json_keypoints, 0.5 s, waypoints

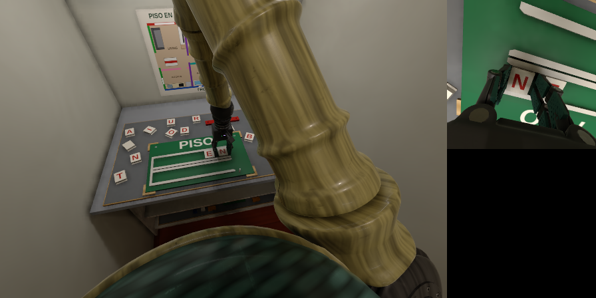R 614 -256 44, 0 1 -100, 23 97 1, 51. Head -25 48. Camera 121 -34 649, 61 -28 -74, -42 -91 0
{"arm": {"points": [613.5, -256.1, 163.5, 605.6, -290.1, 43.3, 621.6, -221.0, 43.7]}, "head": [-0.436, 0.839]}

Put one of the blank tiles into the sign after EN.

{"arm": {"points": [614.6, -255.2, 178.7, 606.8, -289.2, 58.6, 622.7, -220.1, 58.9]}}
